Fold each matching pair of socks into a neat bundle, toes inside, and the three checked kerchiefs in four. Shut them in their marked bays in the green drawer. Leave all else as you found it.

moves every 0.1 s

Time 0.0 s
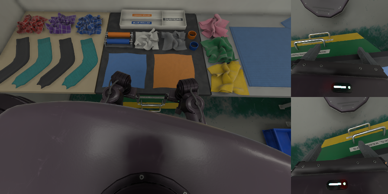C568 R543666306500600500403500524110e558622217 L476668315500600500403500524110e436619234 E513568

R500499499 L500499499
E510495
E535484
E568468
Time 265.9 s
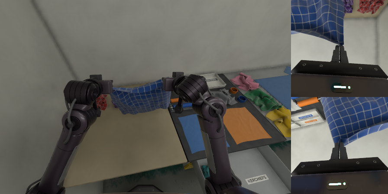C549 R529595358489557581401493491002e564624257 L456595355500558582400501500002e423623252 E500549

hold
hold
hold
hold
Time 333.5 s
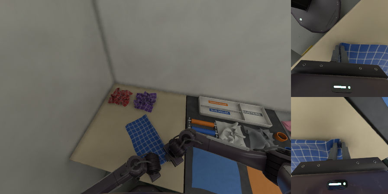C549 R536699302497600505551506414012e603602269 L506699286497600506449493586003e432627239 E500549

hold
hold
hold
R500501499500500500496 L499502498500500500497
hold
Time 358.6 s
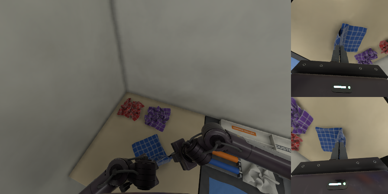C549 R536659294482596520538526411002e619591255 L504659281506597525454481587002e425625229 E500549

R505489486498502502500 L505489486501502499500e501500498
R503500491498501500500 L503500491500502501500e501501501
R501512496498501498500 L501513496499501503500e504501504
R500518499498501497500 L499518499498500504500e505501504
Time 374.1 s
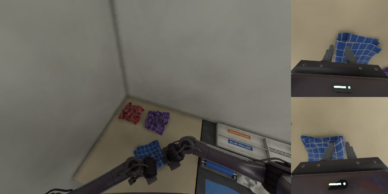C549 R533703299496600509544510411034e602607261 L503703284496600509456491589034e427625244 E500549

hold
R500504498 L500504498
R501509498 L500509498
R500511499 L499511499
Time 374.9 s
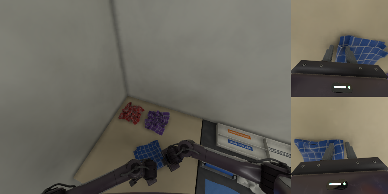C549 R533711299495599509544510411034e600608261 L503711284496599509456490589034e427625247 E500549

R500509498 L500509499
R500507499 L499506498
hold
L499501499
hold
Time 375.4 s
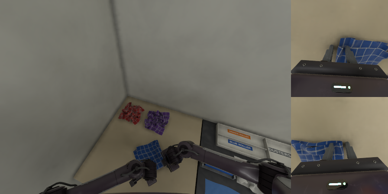C549 R534713299496600509544510411034e599609262 L503713284496599509456490589034e428625249 E500549

hold
R500501500500500500497 L499501499500500500497
hold
hold
hold
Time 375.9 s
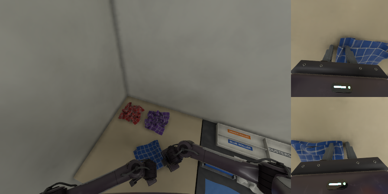C549 R534713299496600508544509411034e599609262 L503713284496600509456490589034e428625248 E500549

hold
R499501501501500500497 L498500500500500500497
hold
R499501502501501500497 L499500500500500500497
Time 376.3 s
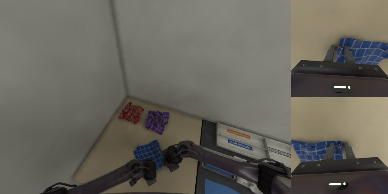C549 R534713299496600508544509411030e599609262 L503713284496600509456490590028e428625248 E500549

hold
R499501501501500501497 L500500500500500500497
hold
R499500500501500500497 L500500499501500500497
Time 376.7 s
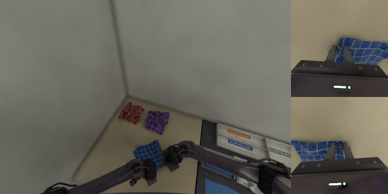C549 R534713300496600508543509410024e599609262 L503713284496600509456491590022e428625248 E500549

hold
R499501500501500500497 L499500499500500500497
hold
R500500499500500500497 L499500499500500500497
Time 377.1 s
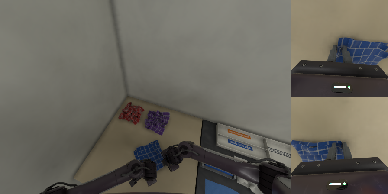C549 R534713300496599509543510410019e599609261 L503713284496599509456490589016e428625248 E500549

hold
R499501499500500500497 L499500499500500500497
hold
R500500499500500500497 L499501499500500500497
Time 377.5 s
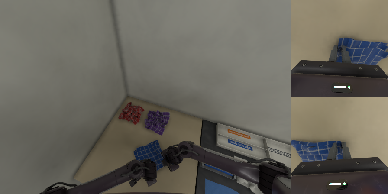C549 R534713299495599509544510411015e599609262 L503712284496599509456490589012e428625248 E500549

hold
R500501500500500500497
hold
hold
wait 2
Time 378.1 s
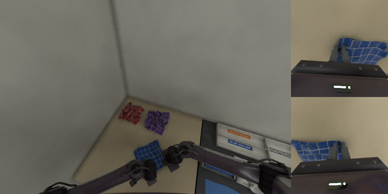C549 R534713300495599509544510411012e599609262 L503712284496599509456490589010e428625249 E500549

R499500500500500499496 L499501500500500500497
R499499500 L499500499
R499500500500501500497
hold
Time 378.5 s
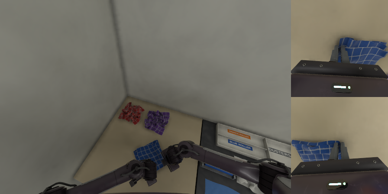C549 R534712300495600509543510410007e599609262 L503712284496599510456490589007e428625249 E500549

L499502499
L499502499499500500497
R500501499500500500497 L499502499499500500504
L499503497499500500504
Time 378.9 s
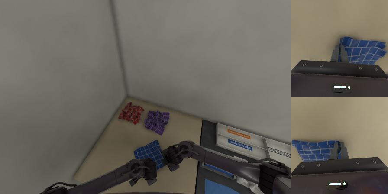C549 R534712300495599509543510410006e600609262 L503711285496599510456490589005e428625248 E500549

hold
hold
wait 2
R499501499500500499500
hold
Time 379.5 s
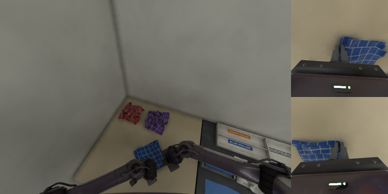C549 R534712300496600509543510410006e600609262 L503711285496599510456490589005e428625248 E500549

R499502499500500500504
hold
hold
R497490503 L497492502
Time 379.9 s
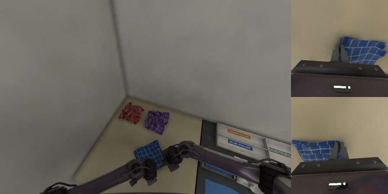C549 R533712300495599509543510410005e599609261 L503711285496599510456490589003e428625248 E500549

R495478508e500496508 L494480506
R494472511501500500504 L493473510501500501504
R493469512502500500500 L493470511503500502500
R493469511503500501500 L493469511503500502500
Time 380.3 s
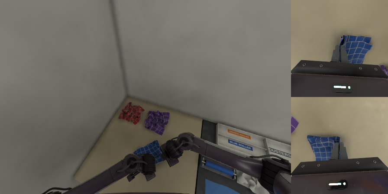C549 R531699304495599511543512411003e601607264 L500699289495599511457487589003e426625244 E500549

R494469511503500501500 L493469511503500501500
R494469511503500502500 L494470511503500501500
R493471511502500502504 L494472511503500502500
R496483507 L496483507
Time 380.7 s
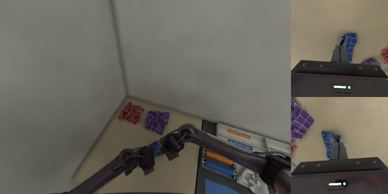C549 R528687310492599515543517411003e602605266 L498687294493599515457483589003e426626241 E500549

L498494502
R499499499501500500500
R499499499
hold
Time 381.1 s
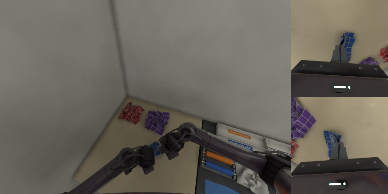C549 R528686310492599515543517411003e601605266 L498686294493599515457483589003e427626240 E500549

hold
R494490500502506502500 L493490508502506500500
R489480500504513504500 L486480516503513500500
R488476500505515505500 L483476517503515500500
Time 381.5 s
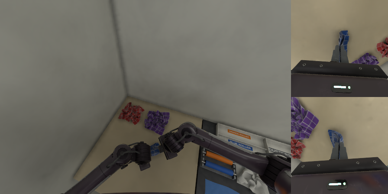C549 R525681310490597520531522407003e602605265 L494681299495598519468481593003e425625238 E500549

R488476500505515505500 L484477517503515500500
R488476500505515505500 L484476518503515500500
R488476501505515505500 L485476518503515499500
R488477501505515505500 L485476518503515500500
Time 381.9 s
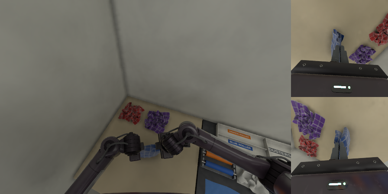C549 R521670311488595530507531405003e601607263 L487670307501597524490477597003e429626232 E500549

R489478501505514505500 L485478517503513500500
R493486500503508503500 L490487510502508500500
R497495499501503501500
hold
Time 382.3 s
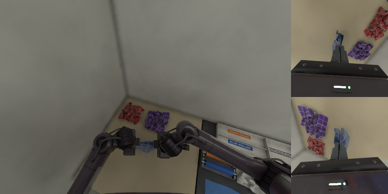C549 R518666311488593535495534406003e599609263 L484666311504597525500475597003e436627228 E500549

hold
hold
R500500499
hold
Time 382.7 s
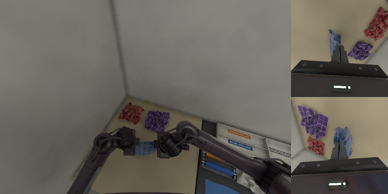C549 R518666311488593535495534406003e599609263 L484666311504597525500475597003e435627228 E500549

hold
hold
hold
hold
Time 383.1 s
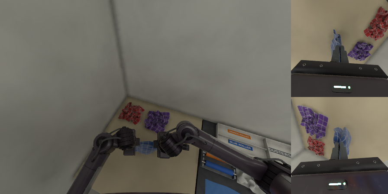C549 R518666311488593535496534406003e599609263 L484666311504597525500475597003e435627228 E500549

hold
hold
hold
hold
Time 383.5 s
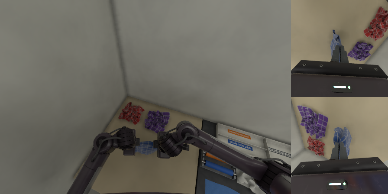C549 R518666311488593535496534406003e599609263 L484666311504597525500475597003e435627229 E500549

hold
hold
hold
hold
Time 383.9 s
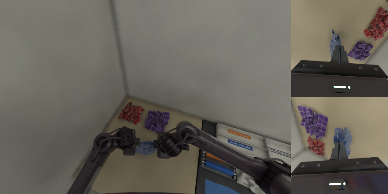C549 R518666311488593535496534406003e599609263 L484666311504597525500475597003e435627228 E500549

hold
hold
hold
hold
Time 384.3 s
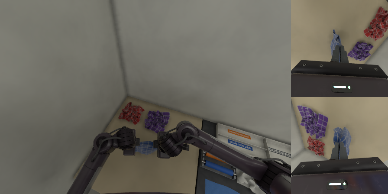C549 R518666311488593535496534406003e599609263 L484666311504597525500475597003e435627229 E500549

R499485508e491498515 L500484509
R499473517e489488533 L500472517
R501479514e493487529 L500480512e536500504
Re497494512
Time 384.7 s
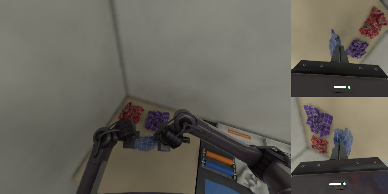C549 R518659316488593534496534406003e596605271 L484658316504597525500475597003e448627228 E500549

hold
hold
hold
L499499499
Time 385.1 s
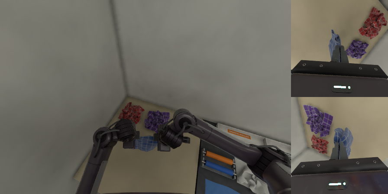C549 R518658316488593535496534406003e597605272 L484658316504597526500474597003e449627229 E500549

hold
B499499494
B497497484
R500499498500500500500 B495495473
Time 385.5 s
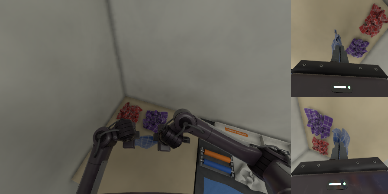C549 R519658316488593534496534406003e596605272 L484658316504597525500475597003e449627228 E500549

B493493463
B491491453
B489490445
R501499499 B488489438
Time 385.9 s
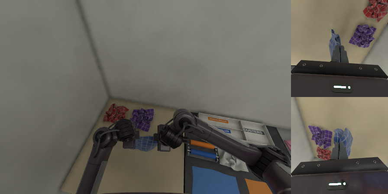C549 R518658316488593534496534406003e594605274 L484658316504597525500475597003e448627228 E500549

B487488431
B486487426
B485487424
B484486423
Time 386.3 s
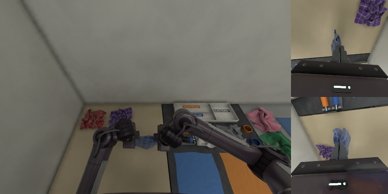C549 R518658316488593534496534406003e594605275 L484658316503597525500475597003e448627228 E500549

B485486423
B485487424
B486488428
B487488433
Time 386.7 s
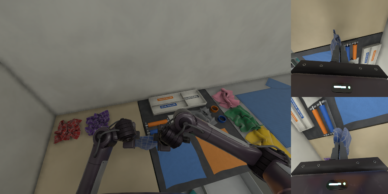C549 R518658316488593534496534406003e594605275 L484658316503597525500475597003e447627228 E500549

B488489440
B490491447
B492492456
B494494466
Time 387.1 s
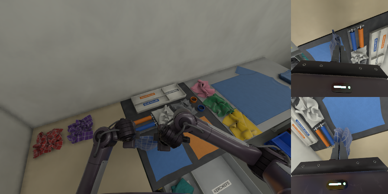C549 R518658316488593534496534406003e595605274 L484658316503597526500474597003e448627229 E500549

B495496477
B498498488
B500499495
B502498492
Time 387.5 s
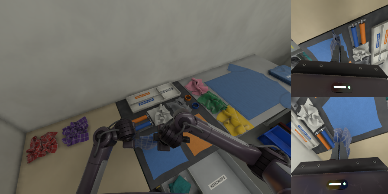C549 R518658316488593534496534406003e596605272 L484658316504597526500474597003e449627229 E500549

B503497484
B505495475
B507494466
B508492458
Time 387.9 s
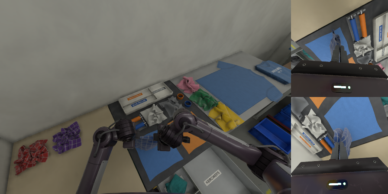C549 R518658316488593534496534406003e595605273 L484658316504597525500475597003e449627228 E500549

B509490451
B510489444
B511488438
B512487433
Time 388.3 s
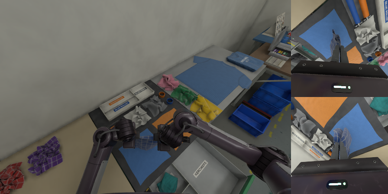C549 R518658316488593534496534406003e595605274 L484658316504597525500475597003e448627227 E500549

B514486428
B514486424
B514485422
B515484420
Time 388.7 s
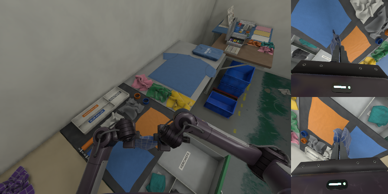C549 R518658316488593534496534406003e594605273 L484658316504597525500475597003e448627226 E500549

B515484419
B515484419
B514484420
B514485422
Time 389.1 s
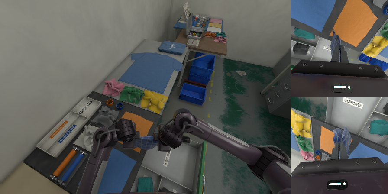C549 R518658316488593534496534406003e594605273 L484658316504597525500475597003e448627226 E500549

B514485425
B513486429
B512487433
B511489438
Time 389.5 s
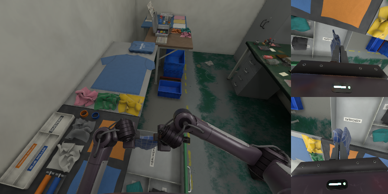C549 R518658316488593534496534406003e594605273 L484658316503597525500475597003e448627226 E500549

B511490445
B509491452
B508492460
B506494467
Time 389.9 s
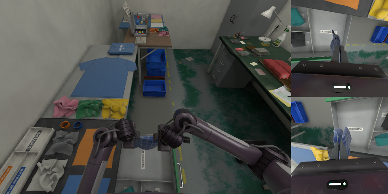C549 R518658316488593534496534406003e595605272 L484658316503597525500475597003e448627227 E500549

B505495475
B503497484
hold
hold
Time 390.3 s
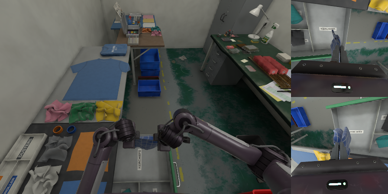C549 R518658316488593534496534406003e596605272 L484658316503597525500475597003e448627228 E500549

hold
hold
hold
hold
